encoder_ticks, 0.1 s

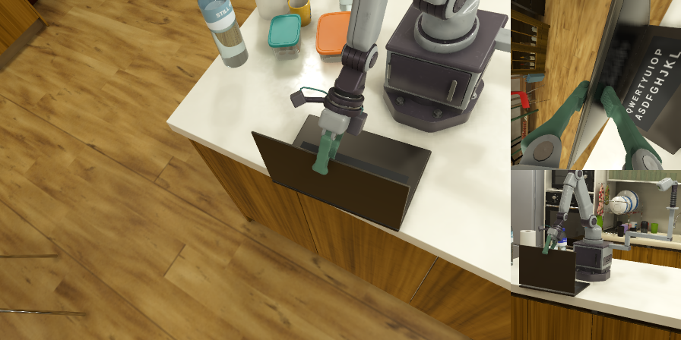R joints 14 22 142 -12 -19 -94, 391 -80 213, 56 -7 -82, -83 -7 -56, 20. Camera 695 145 887, -29 -43 -85, -53 81 -24
2203,2297,3664,1915,1836,979,20

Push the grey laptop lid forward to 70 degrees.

2210,2282,3680,1902,1890,988,0
